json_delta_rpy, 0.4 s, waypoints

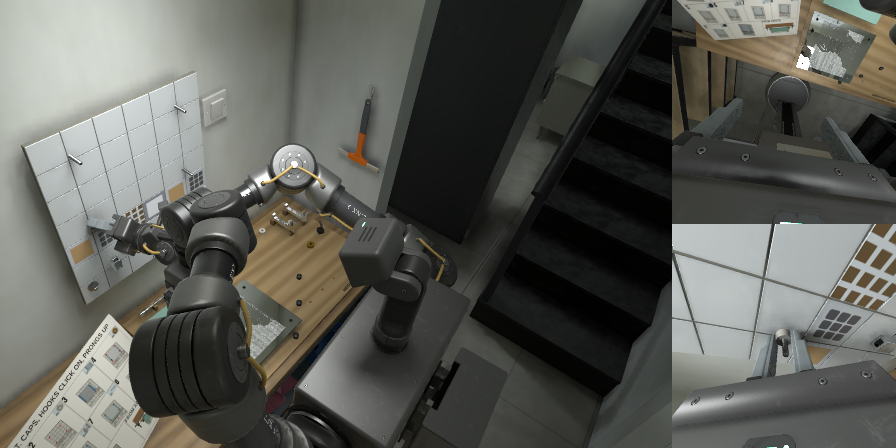R 747 73 462, 96 22 -15, -3 -50 -87, 20. L 363 134 565, 0 0 -100, 0 -100 0, 110. Base. Camera -54 507 1315, 31 -64 -70, -84 -53 12

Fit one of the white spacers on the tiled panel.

{"right": {"position": {"x": 1.5, "y": 0.0, "z": -0.2}, "rotation": {"roll": 0.1, "pitch": -0.1, "yaw": -0.1}, "grip": 0.31}, "left": {"position": {"x": 0.7, "y": 0.1, "z": -0.2}}}
